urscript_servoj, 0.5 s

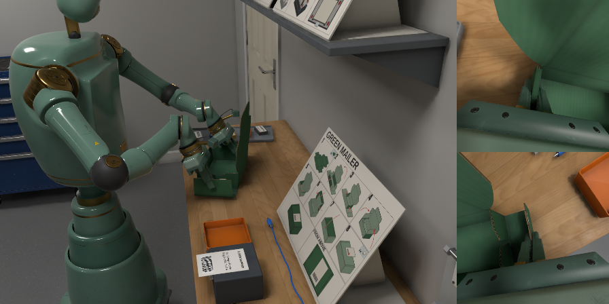R joints 56 40 -71 114 71 -106 -72, 474 -170 62, 40 -4 -91, -12 -99 -1, 2. L joints 46 25 -61 97 44 -87 -101, 550 103 30, 58 -8 -81, -12 -99 1, 9. Torso joints 371. Base. Camera 641 -1318 735, -8 89 -44, 100 7 -5
servoj([0.9704, 0.6916, -1.2319, 1.9921, 1.2309, -1.8546, -1.2501]) # right
rq_move(250) # right
servoj([0.8013, 0.4417, -1.0698, 1.6894, 0.7709, -1.5146, -1.7639]) # left
rq_move(234) # left
set_torso([0.371])
set_base([0.000, 0.000, 0.0000])

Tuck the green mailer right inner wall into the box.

servoj([1.1300, 0.5128, -1.3314, 1.9203, 1.4793, -2.2474, -1.0032]) # right
rq_move(255) # right
servoj([0.8016, 0.4423, -1.0694, 1.6866, 0.7696, -1.5160, -1.7637]) # left
rq_move(255) # left
set_base([0.000, 0.000, 0.0001])
